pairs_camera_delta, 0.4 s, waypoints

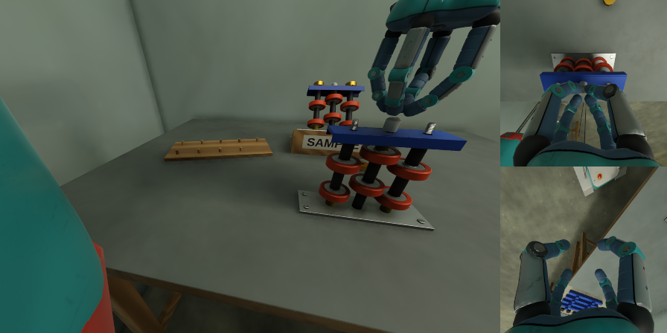R 399 41 -77, 0 87 50, 42 -45 79, 57, tips 0 -35 123, 35 0 123, 0 35 123, -35 0 123. L 190 -79 210, 0 86 50, 83 -28 48, 11, tips 0 11 123, 12 0 123, 0 -13 123, -11 0 123. Base. Head 44 30. Camera 215, 0 -87 -50

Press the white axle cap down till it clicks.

R: position x=+0 y=+0 z=+0 grip=+1 thumb thumb_x=+0 thumb_y=+0 thumb_z=+0 index index_x=+0 index_y=+0 index_z=+0 middle middle_x=+0 middle_y=+0 middle_z=+0 ring ring_x=+0 ring_y=+0 ring_z=+0 | L: position x=+0 y=+2 z=+1 grip=-11 thumb thumb_x=+0 thumb_y=-6 thumb_z=+0 index index_x=-7 index_y=+0 index_z=+0 middle middle_x=+0 middle_y=+7 middle_z=+0 ring ring_x=+9 ring_y=+0 ring_z=+0 | base forward=+0 left=+0 turn_left=+0.0
